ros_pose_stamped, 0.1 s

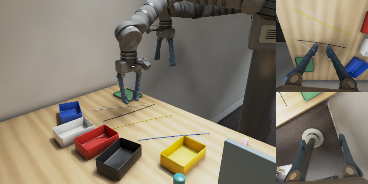R 473 135 944, 0 0 -100, 80 -60 0, 124. L 502 467 867, 0 0 -100, 51 86 0, 32. Camera 130 1172 1233, 40 -83 -39, -91 -42 -2
right_pose: {position: {x: 0.4726, y: 0.1355, z: 0.9438}, orientation: {x: -0.894, y: -0.447, z: 0.000, w: 0.000}}
right_gripper: {position: 0.1240}
left_pose: {position: {x: 0.5021, y: 0.4669, z: 0.8666}, orientation: {x: -0.267, y: -0.964, z: 0.001, w: 0.001}}
left_gripper: {position: 0.0323}

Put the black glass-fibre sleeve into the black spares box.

left_pose: {position: {x: 0.5029, y: 0.4648, z: 0.8456}, orientation: {x: -0.267, y: -0.964, z: 0.001, w: 0.001}}
